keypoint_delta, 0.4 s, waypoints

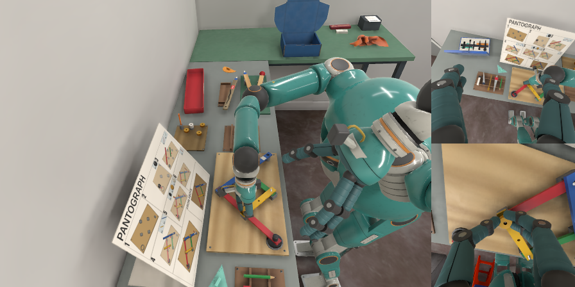R 49 753 491, 0 100 0, -23 0 97, 10, tips 0 -13 145, 12 9 144, -12 19 147. L 120 375 278, -68 74 1, -5 -6 100, 126, tips 0 75 145, 12 -74 147, -12 -74 147. Base. Camera 809, -4 68 73, 100 6 0

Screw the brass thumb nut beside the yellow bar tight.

R503500500499500496500500505t500497500i500502500m500503500 L501500500 B500500500
